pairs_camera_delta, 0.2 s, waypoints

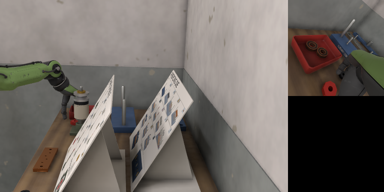R -280 76 1572, -3 97 25, 83 -11 54, 45, tips 15 5 124, 15 88 126, 6 43 74, -10 40 66. Base. Camera 518, 3 -97 -25

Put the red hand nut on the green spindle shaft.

position x=+2 y=+16 z=+5 rotation rx=+0.0 ry=-0.2 rz=+0.0 grip=-7 thumb thumb_x=+0 thumb_y=+7 thumb_z=+0 index index_x=+0 index_y=-6 index_z=+0 middle middle_x=+0 middle_y=+0 middle_z=-1 ring ring_x=+0 ring_y=+0 ring_z=-1 | base forward=+0 left=+0 turn_left=+0.0
